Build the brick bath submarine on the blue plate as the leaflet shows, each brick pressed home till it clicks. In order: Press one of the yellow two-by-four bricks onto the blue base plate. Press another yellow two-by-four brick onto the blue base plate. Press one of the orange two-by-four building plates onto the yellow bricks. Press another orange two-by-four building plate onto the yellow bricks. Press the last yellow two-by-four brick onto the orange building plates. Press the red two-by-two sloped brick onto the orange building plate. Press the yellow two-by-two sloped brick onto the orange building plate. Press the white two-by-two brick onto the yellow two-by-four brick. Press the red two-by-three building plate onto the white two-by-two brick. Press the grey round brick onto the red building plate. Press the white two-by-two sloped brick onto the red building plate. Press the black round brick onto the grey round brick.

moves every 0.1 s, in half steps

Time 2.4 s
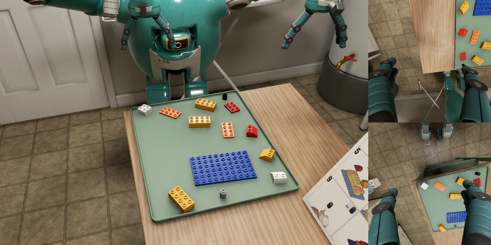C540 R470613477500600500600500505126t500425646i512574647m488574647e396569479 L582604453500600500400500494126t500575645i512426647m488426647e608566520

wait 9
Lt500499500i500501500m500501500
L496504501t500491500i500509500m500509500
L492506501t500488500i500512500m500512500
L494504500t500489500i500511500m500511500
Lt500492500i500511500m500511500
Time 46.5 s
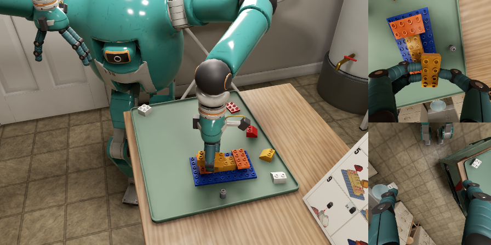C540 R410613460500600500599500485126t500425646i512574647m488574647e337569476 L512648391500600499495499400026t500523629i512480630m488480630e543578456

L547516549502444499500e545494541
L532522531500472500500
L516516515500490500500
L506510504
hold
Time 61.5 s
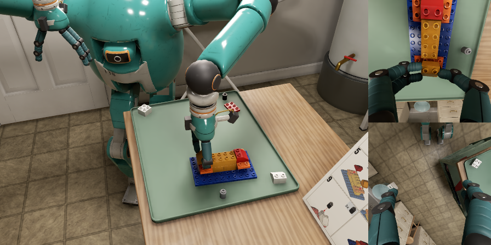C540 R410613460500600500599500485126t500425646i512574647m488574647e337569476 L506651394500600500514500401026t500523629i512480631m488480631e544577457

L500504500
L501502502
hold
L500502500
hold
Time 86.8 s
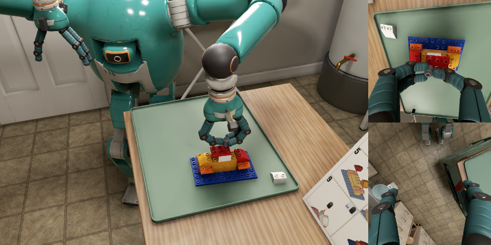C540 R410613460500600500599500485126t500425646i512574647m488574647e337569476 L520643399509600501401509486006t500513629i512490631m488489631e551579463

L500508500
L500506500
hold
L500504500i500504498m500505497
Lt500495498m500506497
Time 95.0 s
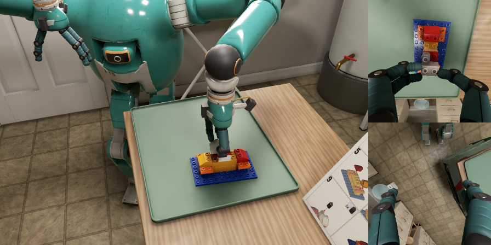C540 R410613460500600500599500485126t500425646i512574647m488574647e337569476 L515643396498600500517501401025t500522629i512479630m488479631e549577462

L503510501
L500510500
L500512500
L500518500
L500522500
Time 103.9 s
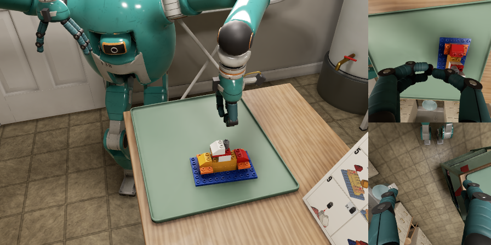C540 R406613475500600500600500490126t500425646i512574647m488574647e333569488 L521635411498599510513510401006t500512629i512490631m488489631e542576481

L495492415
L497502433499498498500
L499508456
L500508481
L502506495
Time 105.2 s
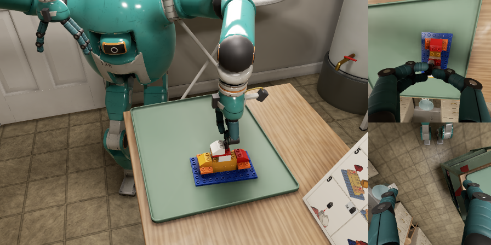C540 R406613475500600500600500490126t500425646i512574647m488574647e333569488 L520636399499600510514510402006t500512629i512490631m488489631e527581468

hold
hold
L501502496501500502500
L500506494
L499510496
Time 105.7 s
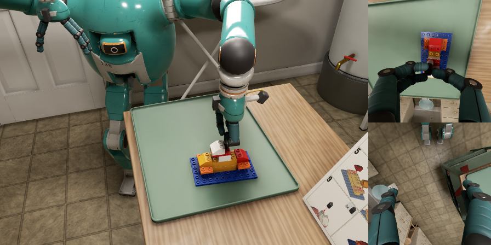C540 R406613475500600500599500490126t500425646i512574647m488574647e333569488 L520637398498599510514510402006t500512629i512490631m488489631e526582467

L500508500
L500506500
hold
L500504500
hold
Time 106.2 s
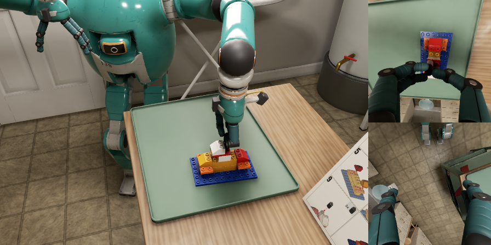C540 R406613475500600500600500490126t500425646i512574647m488574647e333569488 L520638398498599510514510402006t500513629i512490631m488489631e526583467

hold
L500502500
L500500500
hold
L498502501t500496499i500505497
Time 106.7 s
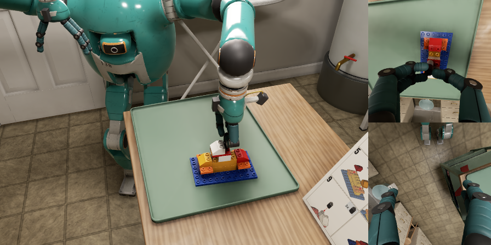C540 R406613475500600500600500490126t500425646i512574647m488574647e333569488 L520638398498599510514510402006t500513629i512490631m488489631e526583467

hold
L500504500t500497499i500504497m500505497
L500504500i500504498
L500504500
hold
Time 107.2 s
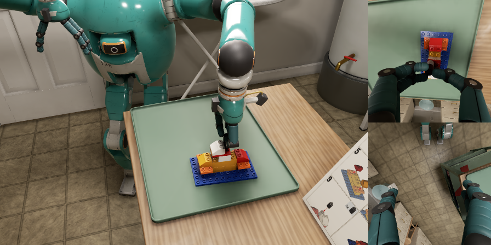C540 R406613475500600500600500490126t500425646i512574647m488574647e333569488 L520639398498599510514510402006t500513629i512490630m488490631e527583467

L500502500503500501500
hold
L500502500500500500500
hold
Lt500496499
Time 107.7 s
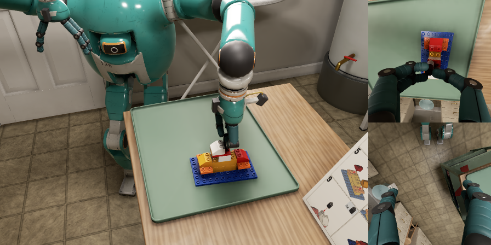C540 R406613475500600500600500490126t500425646i512574647m488574647e333569488 L520639399498599511514511402006t500513629i512490630m488490631e527583467

Lt500495498i500505497m500506497
L500504500
L500506500
L500510500
L500512500
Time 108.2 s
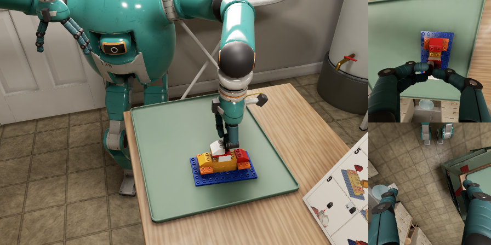C540 R406613475500600500600500490126t500425646i512574647m488574647e333569488 L520639399498599510514511402006t500513629i512490630m488490630e527583467

L500512500
L500512500
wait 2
L499508498t500497499i500502499m500503498
L499504498t500499500i500501500m500501500
L500502500t500502500i500499500m500499500
L500500500t500503500i500497500m500497500
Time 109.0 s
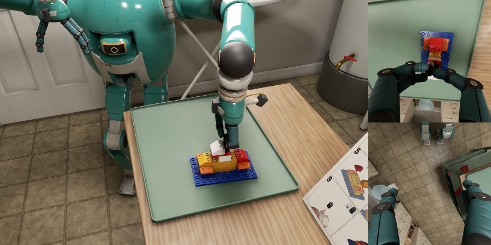C540 R406613475500600500600500490126t500425646i512574647m488574647e333569488 L520639399498599511514511402008t500514629i512490630m488489630e527583467

Lt500505500i500496500m500496500
L500494500t500508500i500490500m500490500
L499478504t500515501i500483500m500483500
L498458513t500511502i500486501m500486501
L498438535496500499500t500507501m500491500
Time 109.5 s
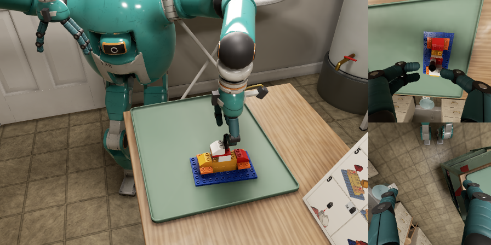C540 R406613475500600500600500490126t500425646i512574647m488574647e333569488 L520633401498599510514510402038t500528630i512474630m488473631e528581468

L496422554490500497500m500497500e559442564
L497418569489500498500t500501500e566446576
L496426572489500498500t500500499e561460574
L496446559491500499500
L496464537496500499500
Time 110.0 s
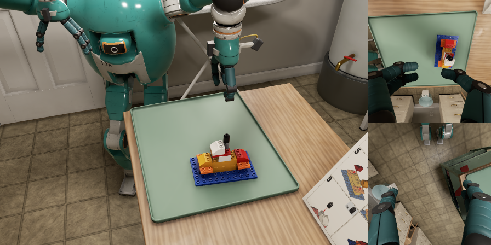C540 R406613475500600500600500490126t500425646i512574647m488574647e333569488 L519615417500600500515500401041t500530629i512472631m488472631e543569486

L498482518
hold
L500500500
hold
hold
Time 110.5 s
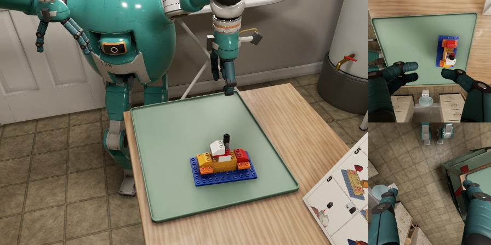C540 R406613475500600500600500490126t500425646i512574647m488574647e333569488 L519613418500600500515500401041t500530629i512472631m488472631e544569488

hold
hold
hold
hold
hold
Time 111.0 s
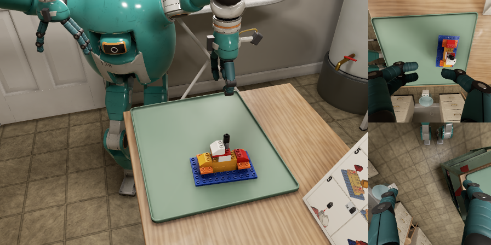C540 R406613475500600500600500490126t500425646i512574647m488574647e333569488 L519613418500600500515500401041t500530629i512472631m488472631e544569488

done
